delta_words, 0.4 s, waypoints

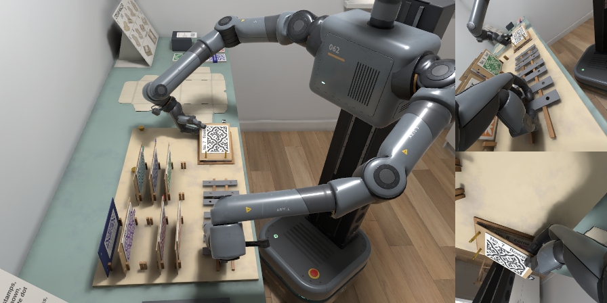R -71 750 1014, 97 13 -19, -9 98 19, 0, tips 17 40 123, 24 55 124, 6 54 124, -13 42 57. L 9 795 515, -1 100 0, 25 0 -97, 7, tips 17 -29 107, 25 -61 109, 6 -44 69, -13 -40 61. Base. Camera 814, 2 65 76, 100 -3 0

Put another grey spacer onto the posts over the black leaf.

R up 2 open 1t500499500i500501500m500501500r500499500 L up 4 near 1 tipaway 0 close 7t500497499i500505498m500500495r500499496 B500500500
